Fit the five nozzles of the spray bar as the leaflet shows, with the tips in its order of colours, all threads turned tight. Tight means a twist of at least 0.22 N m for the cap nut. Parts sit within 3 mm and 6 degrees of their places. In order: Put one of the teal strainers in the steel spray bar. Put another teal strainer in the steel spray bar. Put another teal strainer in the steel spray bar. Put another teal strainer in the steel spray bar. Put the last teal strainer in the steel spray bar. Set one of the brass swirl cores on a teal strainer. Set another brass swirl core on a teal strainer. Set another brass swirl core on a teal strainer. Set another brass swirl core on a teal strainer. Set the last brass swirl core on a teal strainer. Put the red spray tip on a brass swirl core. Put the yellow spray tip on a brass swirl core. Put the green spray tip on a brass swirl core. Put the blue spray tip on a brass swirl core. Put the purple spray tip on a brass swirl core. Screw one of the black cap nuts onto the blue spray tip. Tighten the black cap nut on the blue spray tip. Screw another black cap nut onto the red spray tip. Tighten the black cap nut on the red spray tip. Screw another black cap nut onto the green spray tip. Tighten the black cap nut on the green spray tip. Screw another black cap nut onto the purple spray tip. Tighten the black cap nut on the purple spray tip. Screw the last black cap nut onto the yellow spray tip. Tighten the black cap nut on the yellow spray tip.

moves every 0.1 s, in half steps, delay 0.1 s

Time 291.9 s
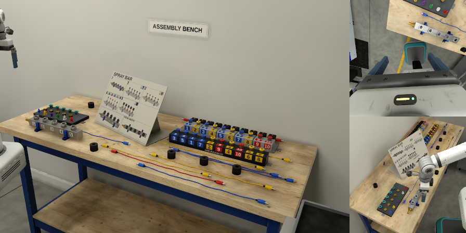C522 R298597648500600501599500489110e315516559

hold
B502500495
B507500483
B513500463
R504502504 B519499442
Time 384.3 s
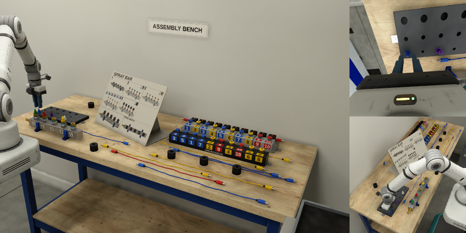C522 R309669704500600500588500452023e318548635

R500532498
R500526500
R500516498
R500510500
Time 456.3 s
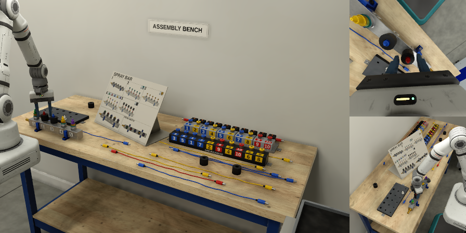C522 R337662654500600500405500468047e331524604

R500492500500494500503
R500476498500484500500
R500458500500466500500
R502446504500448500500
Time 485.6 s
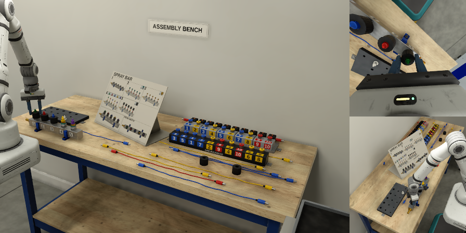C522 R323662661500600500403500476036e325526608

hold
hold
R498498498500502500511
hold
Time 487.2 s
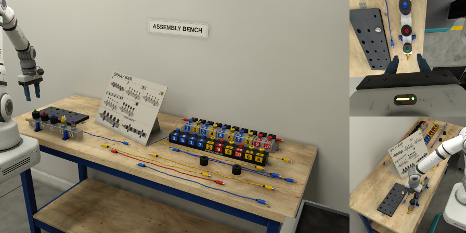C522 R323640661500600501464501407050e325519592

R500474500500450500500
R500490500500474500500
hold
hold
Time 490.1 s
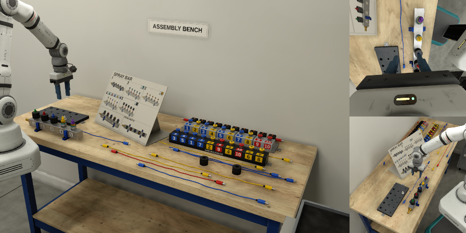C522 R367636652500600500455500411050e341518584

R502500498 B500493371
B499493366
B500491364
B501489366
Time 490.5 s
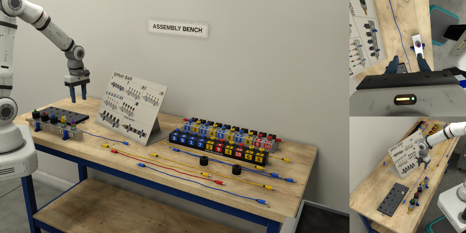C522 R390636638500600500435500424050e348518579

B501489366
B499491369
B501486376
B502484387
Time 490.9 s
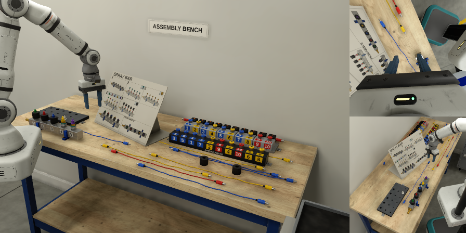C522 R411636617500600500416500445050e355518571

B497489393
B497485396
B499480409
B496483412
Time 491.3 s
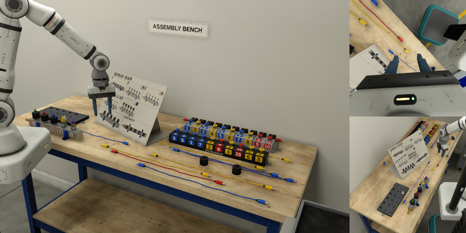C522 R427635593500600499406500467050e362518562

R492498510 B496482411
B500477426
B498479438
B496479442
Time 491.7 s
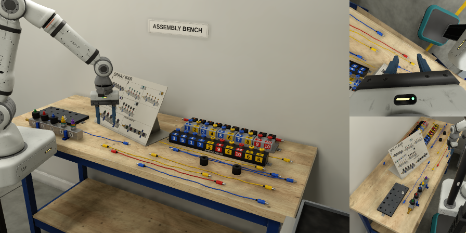C522 R435636571500600500401500486050e364518554

R498498510 B497476453
R502500494 B496476457
B494476461
B495475469
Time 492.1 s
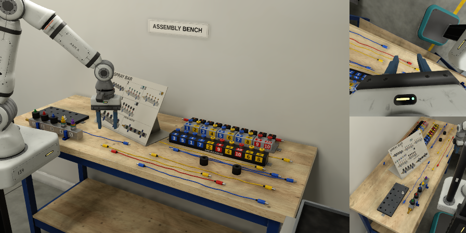C522 R437636559500600500400500497050e365518550

R500500500 B496474476
B499474482
B506474488
B516474494
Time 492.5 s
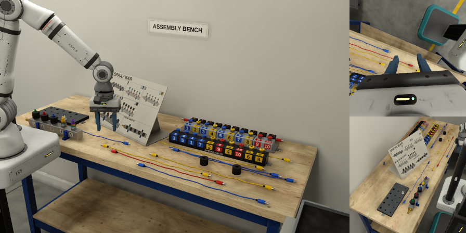C522 R437636555500600500400500501050e365518549

R504502496 B526475507
B534477516
R500500506 B542478518
B547478518
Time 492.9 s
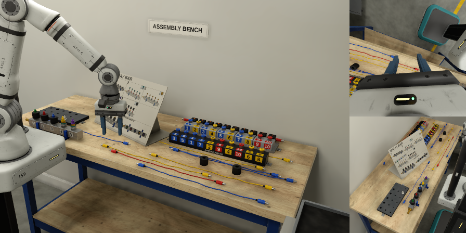C522 R446636546500600500400500506050e373518542

R502500498 B550479519
B552480519
B552481519
B549481519
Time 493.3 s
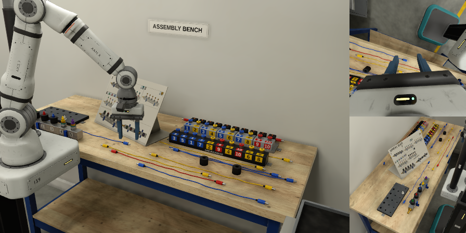C522 R463636537500600500400500506050e391518533

B544482519
B538482519
B530482520
B520483520
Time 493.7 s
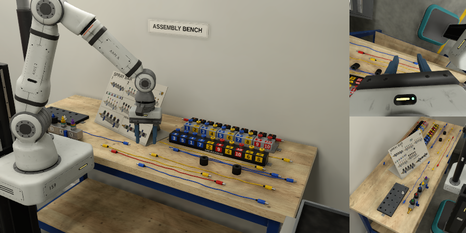C522 R478636529500600500400500506050e407518525

B510483520
B503483524
B500483532
B499484542
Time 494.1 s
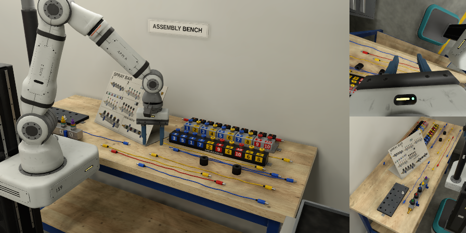C522 R484635527500600500400500504050e412518523

B500484557
R500500502500498500500 B500484572
B500485586
R500500504 B499485598
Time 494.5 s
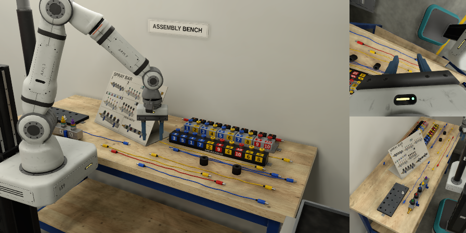C522 R483635538500600500400500494050e412518527

B500486606
B500487612
B500487613
B500488610
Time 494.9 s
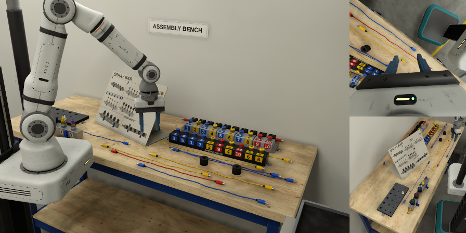C522 R479636559500600500403500475050e410518534

B501490601
R502502502 B499490590
B499490573
R498498498 B500492552
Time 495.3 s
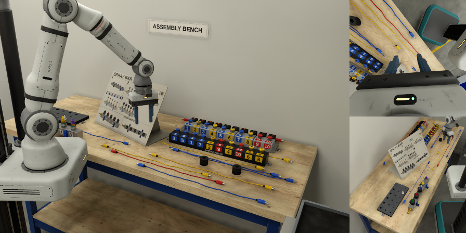C522 R470636578500600500410500457050e408518541

hold
R502500498
hold
R502500498500502500500
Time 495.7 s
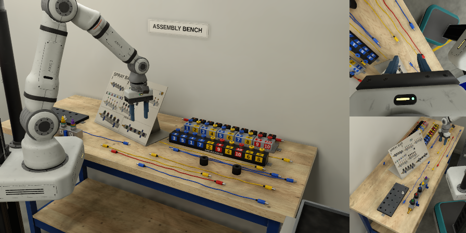C522 R466635585500600500413500450050e406518544

hold
R500500498
hold
hold
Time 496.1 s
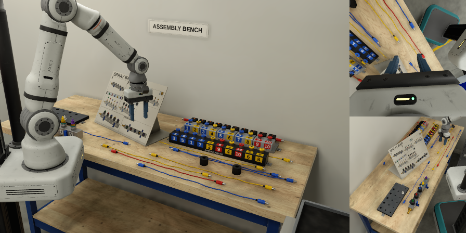C522 R466635586500600500413500451050e406518544

R502500500
hold
R502500500500498500500 B500500500
R516502496500492500500
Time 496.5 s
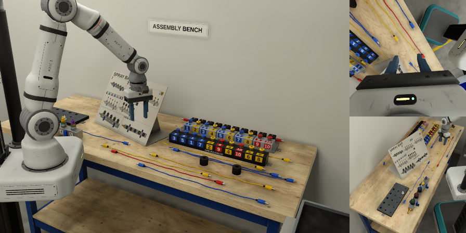C522 R466636586500600500413500450050e406518544

R540506489500482500500
R576510479500468500500
R605514472500454500500
R627518466500446500500
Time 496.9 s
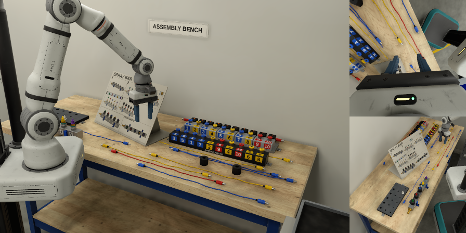C522 R473636584500600500420500440050e411520545

R633522463500440500500
R633524463500438500500
R635526463500438500500
R635528463500438500500
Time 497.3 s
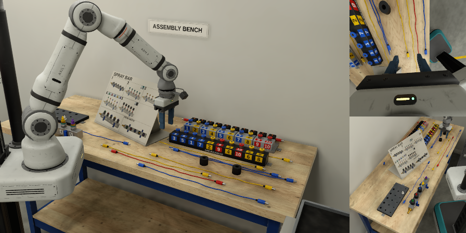C522 R499641576500600500449500414050e429527547

R635528463500438498500
R633530463500438498500
R633534465500438498500
R631540465500438500500
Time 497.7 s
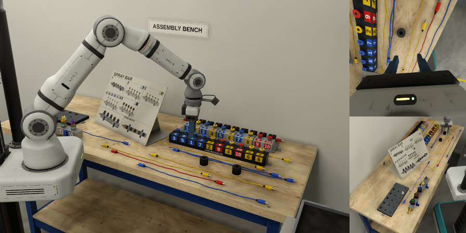C522 R525646568500600500489500401050e448540546

R631544465500438498500
R629550465500438498500
R623558468502438498500
R603568472500442500500
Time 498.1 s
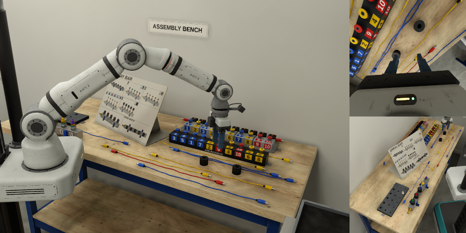C522 R548654561500600500526500404050e467561544

R582570480500446498500
R550558489500458498500
R524542496500472498500
R506520500500486498500
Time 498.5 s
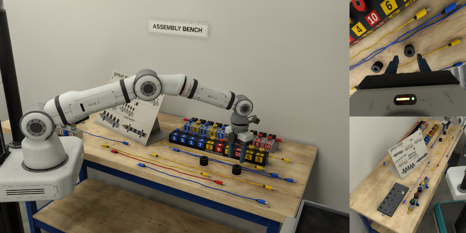C522 R568668555499600500563500423050e479586542

hold
hold
R500500500
hold
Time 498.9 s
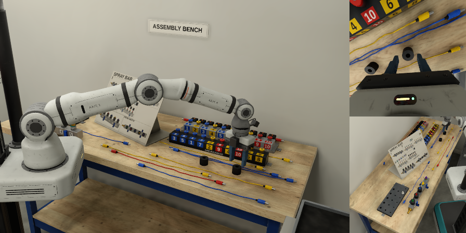C522 R569671555500600500568500427050e479588542

R498506500
R498516498
R498524496
R498530496
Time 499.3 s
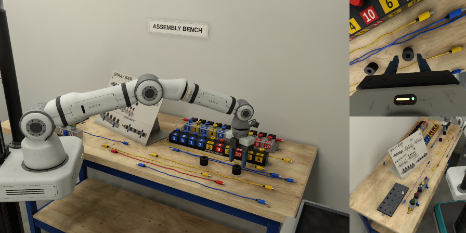C522 R569672555500600500568500427050e479589542

R498526498
R498520500
R500510500500500500478
R500504500
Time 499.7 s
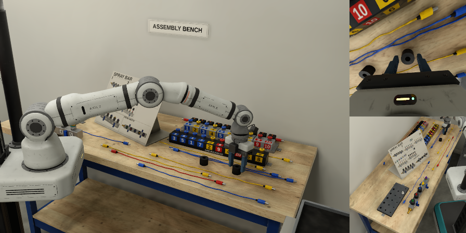C522 R568677555500600500568500427050e480591542

hold
R500500500
hold
hold
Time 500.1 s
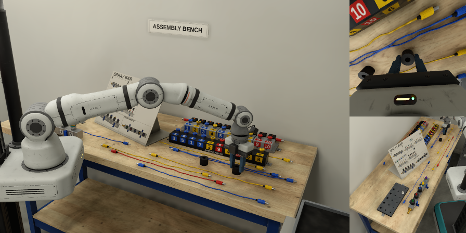C522 R568678555500600500568500427036e480591542

R498490500500494500500
R498472500500486500500
R488440504500472500490
R468410513500456500500
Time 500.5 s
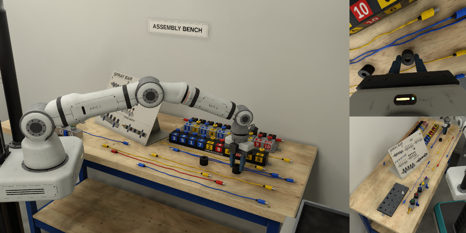C522 R568676555500600500571500430036e480590542

R438396523500442500500
R409404534500434500500
R389424540500432502500
R377440544500430502500
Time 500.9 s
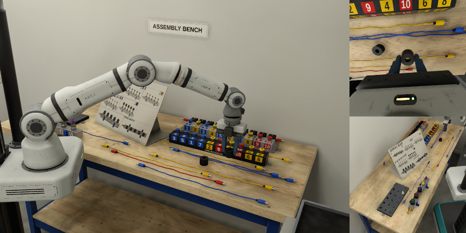C522 R558658559501600500592499460036e471568543

R371454547500430502500
R369462549500430502500
R369470549500430502500
R367476549500430502500
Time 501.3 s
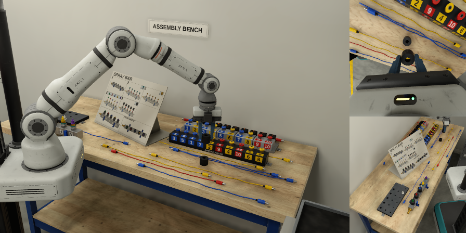C522 R533648569501600500600499507036e453545547

R365482549500430502500
R365486549500430502500
R367488551500430502500
R367492551500432502500
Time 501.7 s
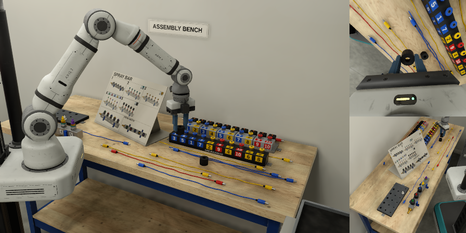C522 R507644579501600500585500553036e436532549

R367494551500432502500
R367496551500430502500
R367498551502430502500
R365500551502430502500
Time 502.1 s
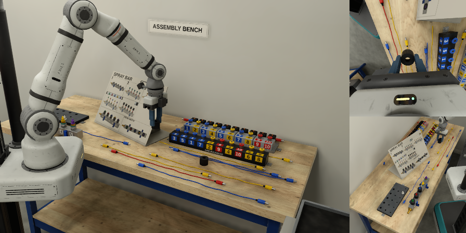C522 R480642590500600499551500586036e420524551

R365500551500430502500
R367502551500430502500
R367504553500430502500
R367506551502430502500
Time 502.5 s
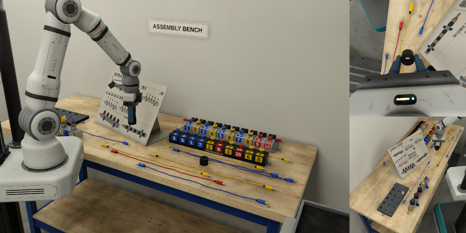C522 R453642600500600499504501600036e406520551

R365506553500430502500
R367508553500432502500
R367510553500432502500
R367512553502430502500
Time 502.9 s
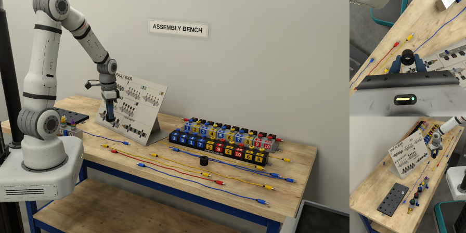C522 R427644611501600499457501591036e397518553

R365512553502430502500
R365512553500430502500
R373514550500432502500
R385514546500436502500
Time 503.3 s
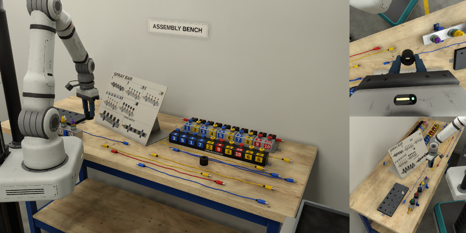C522 R401646621501600500420501560036e389519558

R409514538500448502500
R437510527500462502500
R464508519500476502500
hold
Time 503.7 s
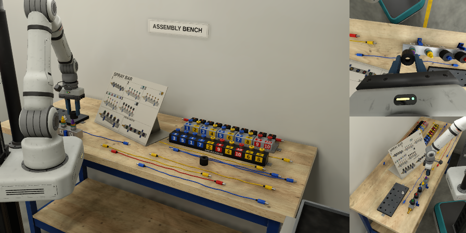C522 R382649628501600500404501527036e383522565

hold
hold
hold
R498502506
R496504510
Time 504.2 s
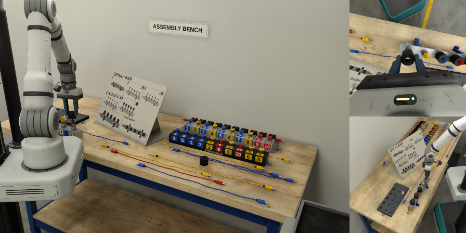C522 R380649629500600500403500522036e382522566

R498514508
R500522504
R500530500
R500534500
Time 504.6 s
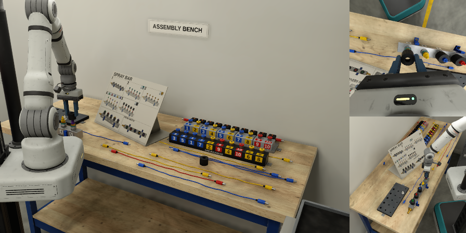C522 R380652631500600500403500522036e382523569

R500532500
R500528500
R500520500
R500516500
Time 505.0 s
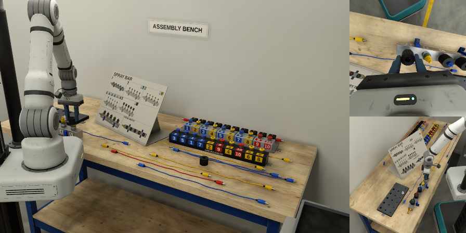C522 R380658631500600500403500522036e382526574

R500514498
R500514498
R500510500
R500508500500508500500
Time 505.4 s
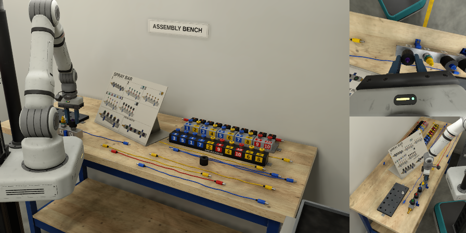C522 R380661631500600500403500522036e382527576

R500506500500550500500
R500506500500596500500
R500506500500624500500
R500506500500630498500
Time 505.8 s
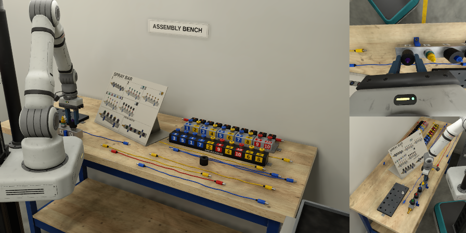C522 R380661631500600500414500551036e382527576

R500506500500632498500
R500506500500632498500
R500506500500632500500
R500506500500632500500
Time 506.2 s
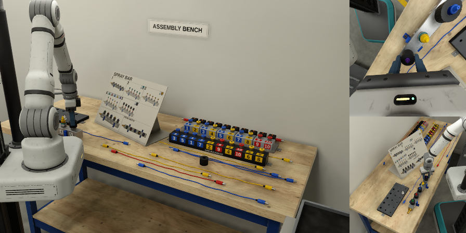C522 R380662631500600500486500599036e382527576

R500506500500632500500
R500506500500632498500
R500506500500632498500
R500506500500632500500
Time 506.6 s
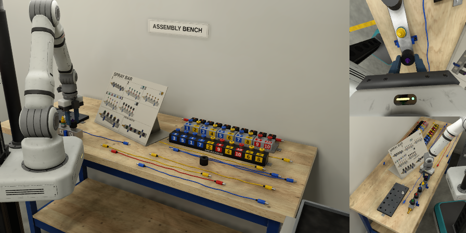C522 R380662631500600500568500573036e382527576

R500504500500632500500
R500504500500632500500
R500504500500630498500
R500504500500630498500
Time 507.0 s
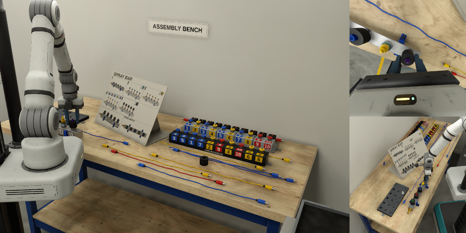C522 R380662631500600500600500492036e382527576

R500504500500632498500
R500504500500632500500
R500504500500632500500
R500504500500632498500
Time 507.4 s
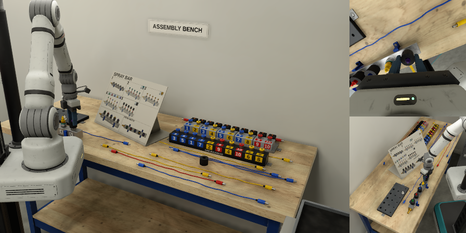C522 R380662631500600500556500417036e382527576

R500504500500632498500
R500504500500632498500
R500504500500632500500
R500504500500632500500
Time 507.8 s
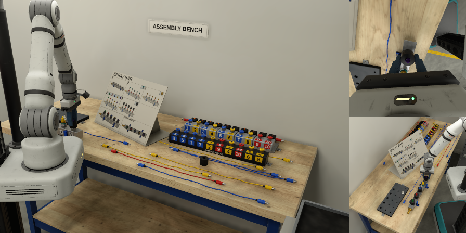C522 R380662631500600500471500404036e382527577

R500502500500632500500
R500502500500624500500
R500502500500582500500
hold
